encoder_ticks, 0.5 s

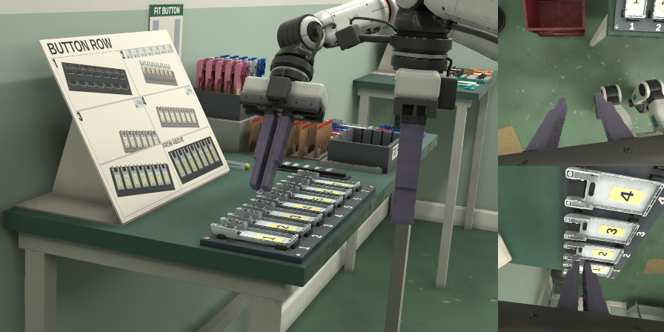R joints 112 17 -114 81 -48 46 -33, 537 63 75, 10 56 -82, -98 17 0, 7. L joints 140 70 -117 126 -65 98 -126, 327 297 122, 0 0 -100, 0 -100 0, 51. Torso joints 220. Base. Camera 346 1271 379, 17 -96 -22, -98 -19 6
3317,2246,748,2967,1504,2576,1674,7,3636,2840,722,3477,1309,3158,614,51,220,0,0,2048

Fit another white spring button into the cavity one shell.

3255,2089,764,2798,1505,2575,1678,6,3636,2840,722,3477,1309,3157,614,51,220,0,0,2048
